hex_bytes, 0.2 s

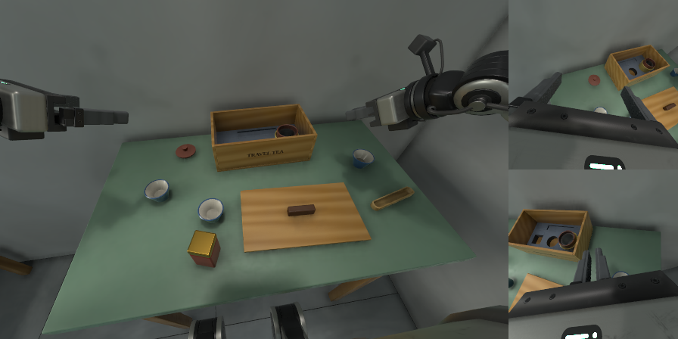R 227 258 394, -39 64 66, 86 0 51, 10. L -280 195 312, 32 56 76, 92 1 -39, 110. Base. Head -9 49. Camera 416, 0 75 66, 100 0 0

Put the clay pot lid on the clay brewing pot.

800800800800800800E8E8C894788C7CD7FE850000800800800800800
